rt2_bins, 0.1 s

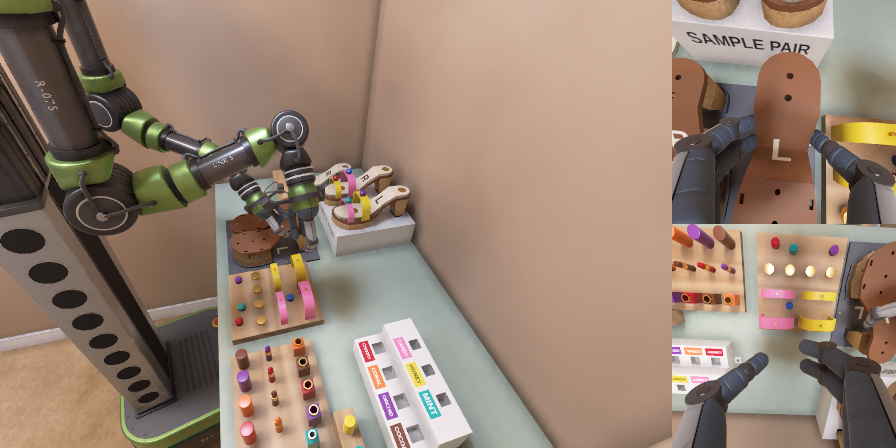R 393 -307 1046, 0 0 -100, 5 100 0, 32, tips 0 -25 146, 12 24 146, -12 24 146. L 419 -90 907, 53 -11 -84, -19 -98 0, 51, tips 0 34 145, 12 -35 147, -12 -33 147. Base. Camera 188 -795 1539, 39 66 -64, 88 -47 5

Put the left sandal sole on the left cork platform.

0 128 128 128 128 128 128 188 128 128 128 128 128 128 128 128 128 128 127 123 128 130 128 182 128 128 128 128 128 128 128 128 128 128 128 128
